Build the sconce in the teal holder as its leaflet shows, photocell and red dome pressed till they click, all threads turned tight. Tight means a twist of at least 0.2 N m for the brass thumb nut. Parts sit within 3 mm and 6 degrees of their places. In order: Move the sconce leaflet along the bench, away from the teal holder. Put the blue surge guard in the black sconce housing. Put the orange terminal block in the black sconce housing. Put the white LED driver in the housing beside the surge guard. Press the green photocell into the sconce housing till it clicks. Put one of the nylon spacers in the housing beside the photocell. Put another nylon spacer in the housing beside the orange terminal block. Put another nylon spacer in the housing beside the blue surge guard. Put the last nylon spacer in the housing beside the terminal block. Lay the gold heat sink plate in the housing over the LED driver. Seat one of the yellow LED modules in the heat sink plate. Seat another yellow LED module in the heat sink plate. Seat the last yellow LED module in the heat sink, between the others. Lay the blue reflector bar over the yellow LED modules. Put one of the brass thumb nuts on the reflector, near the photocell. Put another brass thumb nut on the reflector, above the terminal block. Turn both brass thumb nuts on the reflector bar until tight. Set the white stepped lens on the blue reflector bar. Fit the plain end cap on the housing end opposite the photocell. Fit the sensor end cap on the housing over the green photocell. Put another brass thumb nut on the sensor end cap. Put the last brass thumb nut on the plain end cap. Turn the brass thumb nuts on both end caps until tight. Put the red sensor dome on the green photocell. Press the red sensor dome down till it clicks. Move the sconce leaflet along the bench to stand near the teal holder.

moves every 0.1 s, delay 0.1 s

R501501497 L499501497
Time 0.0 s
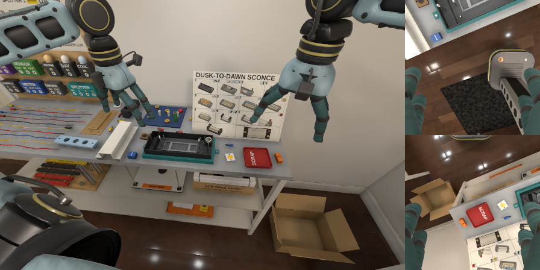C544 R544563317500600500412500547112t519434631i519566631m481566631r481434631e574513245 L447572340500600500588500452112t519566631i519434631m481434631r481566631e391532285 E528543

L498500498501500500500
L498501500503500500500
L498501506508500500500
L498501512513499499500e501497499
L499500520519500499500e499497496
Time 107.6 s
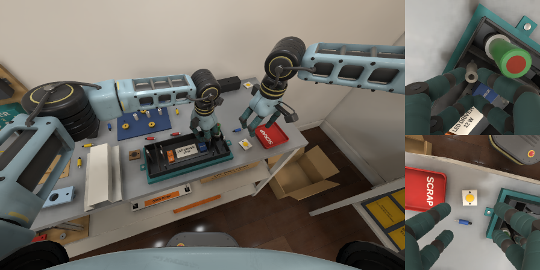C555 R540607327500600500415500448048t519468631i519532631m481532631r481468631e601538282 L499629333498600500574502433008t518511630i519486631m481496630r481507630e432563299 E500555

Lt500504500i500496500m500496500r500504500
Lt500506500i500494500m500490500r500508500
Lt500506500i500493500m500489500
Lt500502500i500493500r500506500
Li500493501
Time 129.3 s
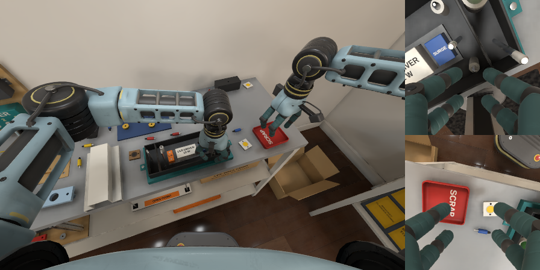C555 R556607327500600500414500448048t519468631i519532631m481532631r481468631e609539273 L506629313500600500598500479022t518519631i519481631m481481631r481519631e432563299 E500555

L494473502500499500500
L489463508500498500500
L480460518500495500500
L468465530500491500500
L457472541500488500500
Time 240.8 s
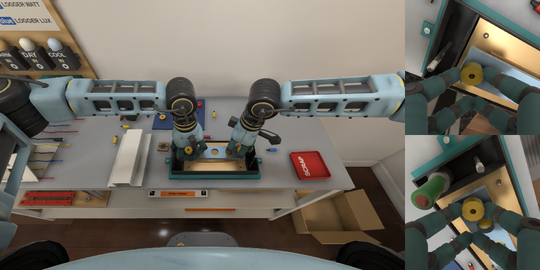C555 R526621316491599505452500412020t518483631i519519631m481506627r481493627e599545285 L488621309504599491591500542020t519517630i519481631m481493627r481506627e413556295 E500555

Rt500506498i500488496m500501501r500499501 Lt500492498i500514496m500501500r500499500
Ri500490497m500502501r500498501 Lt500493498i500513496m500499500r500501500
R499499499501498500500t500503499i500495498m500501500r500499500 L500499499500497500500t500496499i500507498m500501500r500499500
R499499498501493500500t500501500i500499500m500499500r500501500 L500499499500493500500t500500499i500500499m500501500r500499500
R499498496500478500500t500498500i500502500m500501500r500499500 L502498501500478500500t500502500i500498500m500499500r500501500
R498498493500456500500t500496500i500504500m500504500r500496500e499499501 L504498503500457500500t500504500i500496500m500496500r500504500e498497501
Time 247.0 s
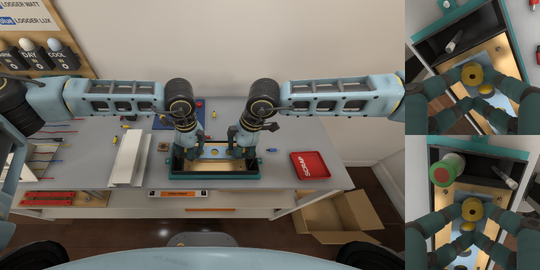C555 R525622313490599499505500400019t518483630i519518631m481506626r481495626e599545285 L490622311509599494556500583019t519517630i519482631m481495626r481506626e412555295 E500555

R501499506501551500500t500514495i500476489m500490495r500509496 L494499494500551500500t500485495i500524490m500510495r500490495
Rt500513495i500477490m500492496r500508496 L496499497500527500500t500486495i500522491m500509496r500491496
Rt500512496i500479491m500493497r500506497 Li500521491m500508496r500492496
Rt500511497i500481493m500495498r500505498 Lt499489496i500518493m500504498r500496498
R499499500500500500500t500510497r500504498 Lt499494499i500511497m500498501r500502501
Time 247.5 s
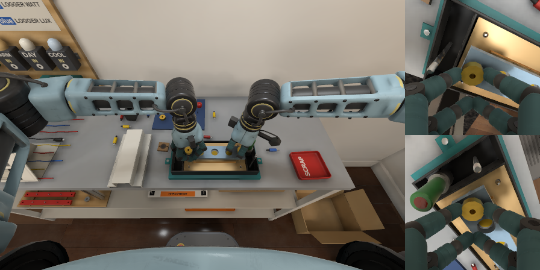C555 R526622315491599505451500413020t518482630i519518631m481507627r481495627e599545285 L488622309504599490592500540019t519518630i519482631m481494627r481506627e413555295 E500555

Rt500510497i500483494m500496499r500503499 Lt500495499i500508498m500496502r500504502
Rt500508497i500484494m500498499r500502499
R499499499500496500500t500504499i500492498m500499500r500501500 L500499499500496500500t500497499i500505498m500499500r500501500
R499499498500490500500t500500501i500499500m500500499r500501500e500497500 L501499499500490500500t499500500i500501500m500502499r500498499
R499498496500474500500t500498500i500502500m500502500r500498500 L503498501501475500500t500502500i500498500m500500499r500500499
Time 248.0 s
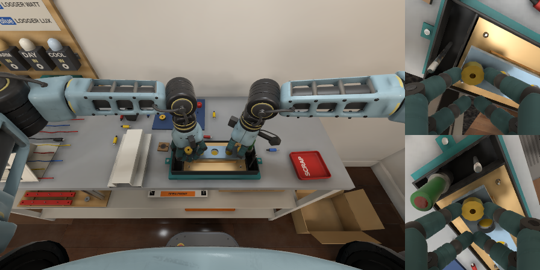C555 R526621316491599505453500412021t518482631i519519631m481507628r481494627e599545285 L488622309504599490591500542021t519519631i519481631m481491628r481509628e413555295 E500555

R498497493500453500500t500496500i500504500m500504500r500496500 L505498503501455500500t500503500i500497500m500498500r500502500
R499498490500436500500 L506497506501437500500e497498499
R500498488500428500500t500498500 L505498508500428499500m500498500r500502500e497496499
R503499488500425500500t500501500i500500499m500506502r500493502 L504499509500425499500t500499499m500493501r500507501
R505500489500425500500t500501500m500508503r500491503 L501500509500425499500t500499500m500491502r500509502
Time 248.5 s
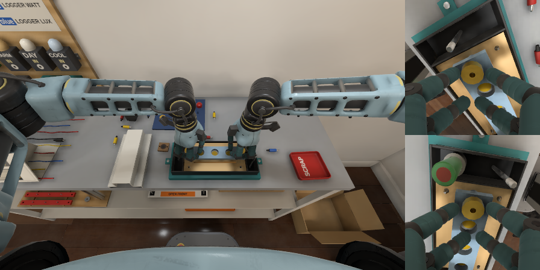C555 R526621312490599497527500404029t518478631i519523632m481512628r481490627e599545285 L490621312510599497537500593027t518522631i519478631m481489628r481511628e412555295 E500555

R507501491500424500500t500500499m500508503r500491503e498501502 L499501509500424500500t500500501m500491503r500509503
R508502493500424500500t500499500m500506502r500493502e496499503 L497501509500424500500m500494502
R507501495500438500500 L497501508500437500500t500501500m500496501r500504501
R504501497500462500500 L497501504500462500500
R502500498m500502500r500498500
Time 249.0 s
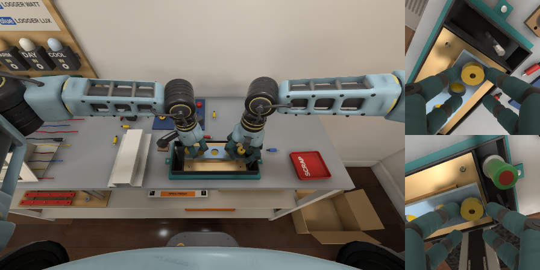C555 R529621309497599490597500475028t518478631i519522631m481520631r481480631e598545286 L490621316508599507438500579027t518522631i519478631m481480630r481521631e412554295 E500555

R501500498500495500500 L499500499500496500500
R500499499500499500500
R500499499 L500499499
R499499499500502500500t500505500i500496500m500495500r500504500 L500499499500501499500t500495500i500505499m500504500r500496500
R499500499500507500500 L501499499500506499500
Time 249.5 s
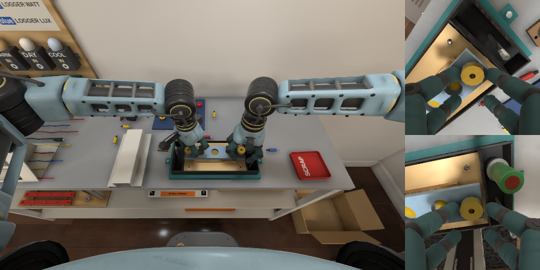C555 R529621309498599490599500483028t518478631i519522631m481522631r481478631e598545286 L490622316507599507432500574028t518522631i519478631m481479631r481522631e412554295 E500555

R497500499500516500500t500502500i500496500r500504500 L501499498500515499500t500495500i500505500
R495500501500536500500t500504499i500496499m500495499r500504499 L503499495500535500500t500497499i500506498m500504499r500496499
R493499503500555500500t500512495i500484494m500484493r500515494 L503500492501555500500t500489496i500519493m500515494r500485494
R492499505500569500500t500519492i500473487m500475487r500525488 L503500489501569500500t500482492i500529486m500525488r500475488
R493499507500574500500t500519492i500473487m500478488r500522489e501498499 L501500488501574500500m500521490
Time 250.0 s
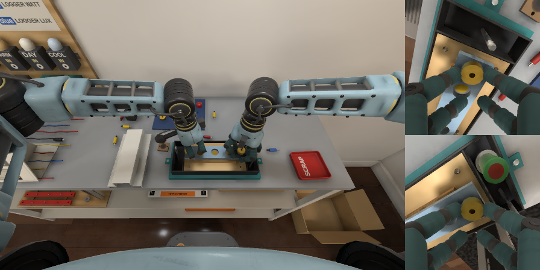C555 R527622310494599491581500441020t518482631i519518630m481509628r481490628e598546286 L491621315510599503471500596020t519518631i519481631m481490628r481510628e412554295 E500555

R495499509501575500500i500474488m500486493r500514493e500494499 L498499488500575500500t500483493i500527488m500512494r500488494
R497499510501576500500t500517494i500476490m500489495r500511495 L496499489500575500500t500485494i500524489m500509496r500491496
R499499510500576500500t500515494i500477490m500490495r500510495 L493499490500576500500t500486495i500523491m500507497r500492497
R501499509500572500500t500514495i500478491m500492496r500509496 L492499492501572500500t500487496i500521492m500506498r500493498e502497501
R501499506500551500500t501512496i500480492m500494497r500507497 L494499495501551500500t500488496i500520492m500505498r500495498
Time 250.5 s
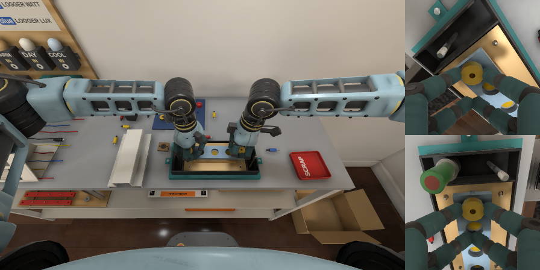C555 R526622314490599502483500401019t518483630i519518631m481505626r481494627e599545285 L490622310508599492572500569019t519517630i519482631m481494626r481506627e412555295 E500555

R501499503500527500500t501511496i500482493m500495498r500505498 L496499497501527500500t500489496i500518493m500504498r500496498
Rt500510497i500483494m500496499r500504499 Lt500491497i500516494m500502499r500499499
Ri500484494m500497499r500503499 Lt500492497i500514495m500500501r500501500
Rt500509497i500485495m500498499r500502499 Lt500493498i500513496m500499501
Rt500508497i500486495m500499499r500501499 Li500512496r500501501
R499499499501496500500t500504499i500493498m500499500r500501500 L500499500500496500500t500496499i500506498
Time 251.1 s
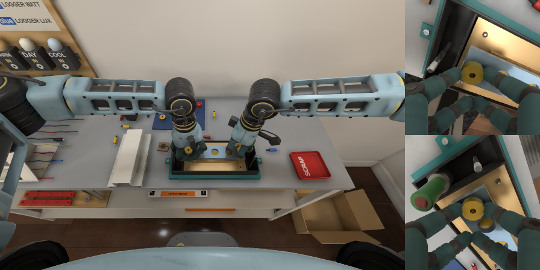C555 R526622316491599505451500413020t518483631i519519631m481506627r481493627e599544285 L488621309505599491591499541020t519518631i519482631m481493628r481508627e413554295 E500555

R499499498501489500500t499500500i500499500m500499500r500501500 L501499500500489500500t500499500i500501500r500499500
R499498495500473500500t500498500i500502500m500502500r500498500 L503499502500473500500t500502500i500498500m500498500r500501500
R498498492500452500500t500496500i500504500m500504500r500496500 L505498504500453500500t500504500i500496500m500496500r500504500
R499498490500436499500e499500501 L506498506500437500500
R500498488500428500500e497499502 L506498507500428499500t500501500
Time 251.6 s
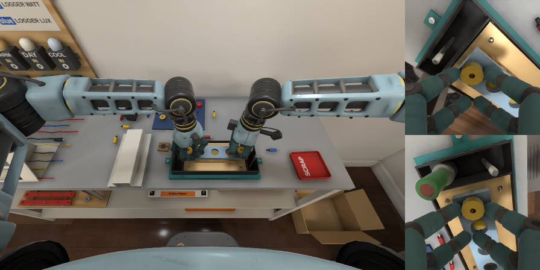C555 R526621314489599501486500401027t518479631i519522631m481509627r481490628e599545285 L490621310508599493571500571027t519521631i519478632m481490628r481510628e412554295 E500555

R503498488500425500500i500499500m500508502r500493502 L504498509500425499500i500500499m500493501r500506501
R505499489500424500500m500510503r500492503 L501499509500424499500i500501500m500492502r500508502
R507501491500424500500m500509503r500492503 L499501510499425500500i500501500m500492502r500508502
R509502493500424500500m500506502r500494502 L497502509499425500500m500494502r500506502e502499501
R508502495500438500500m500504501 L496502507500438500500e502498501
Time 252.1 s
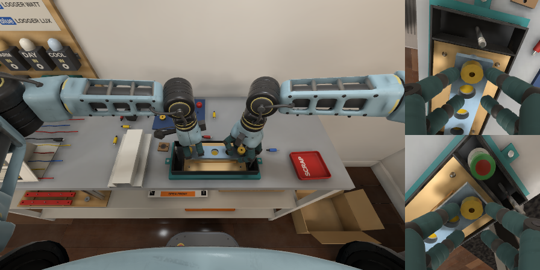C555 R528621310494599491582500443028t518478631i519522631m481519630r481481631e599545285 L491621315510599503469500595028t519522631i519478631m481482630r481519630e412554295 E500555

R505501497500462500500 L497500504500461500500m500497501r500502501
hold
hold
R500499499500499500500 Lr500501500
hold
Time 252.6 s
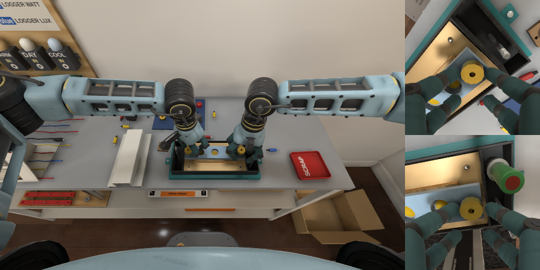C555 R529622309498599490599500484028t518478631i519522631m481521631r481479631e598546286 L490621317508599507431500572027t519522631i519478631m481478631r481521631e412554295 E500555

hold
R498499499500508500500t500505500i500495500m500495500r500505500 L500500498501507500500t500495500i500505500m500505500r500495500
R496499500500518500500 L501501496501517500500r500495500
R494500501500538500500t501500500i500499500m500499500r500501500e500498500 L502501494500538500500i500505500
R493500503501556500500t500505498i500491497m500492497r500508497e501497499 L503501491500556500500t500493497i500511496m500509497r500491497
R492500505501569500500t500513495i500479491m500482492r500519492e501498499 L502500489500569500500t500486494i500522491m500519492r500481492
